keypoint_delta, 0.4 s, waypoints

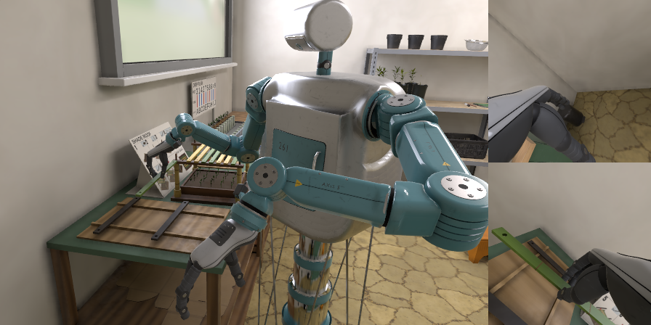R -313 458 1203, -1 100 0, -98 -1 18, 13, tips 15 32 126, 23 60 127, 4 60 125. L -43 404 487, 0 100 0, 80 0 60, 96, tips 15 12 123, 21 -106 124, 4 -106 125. Base. Camera 1456, 1 32 95, 100 -3 0

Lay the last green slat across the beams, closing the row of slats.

R509401566487499503513500498t500512497i499494498m500493497 L500500500
